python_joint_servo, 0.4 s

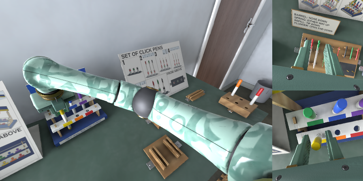R joints 87 2 -59 72 89 -123 91, 642 4 132, 34 5 -94, 13 -99 0, 30. L joints 105 100 -65 127 128 -107 62, 416 443 242, 42 0 -91, 0 -100 0, 26. Torso joints 206. Base. Head -33 37. Camera 200 -48 483, 67 -44 -60, -55 -84 0
right.servo_j([1.519, 0.040, -1.025, 1.265, 1.552, -2.139, 1.584])
right.gripper.move(0.030)
left.servo_j([1.825, 1.741, -1.127, 2.219, 2.233, -1.869, 1.089])
left.gripper.move(0.026)
torso.move(0.206)
base.move(0.000, 0.000, 0.000)
head.move(-0.582, 0.639)

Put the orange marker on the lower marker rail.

right.servo_j([1.585, 0.066, -1.020, 1.326, 1.694, -2.253, 1.696])
left.servo_j([1.825, 1.741, -1.127, 2.219, 2.233, -1.870, 1.090])
head.move(-0.580, 0.638)
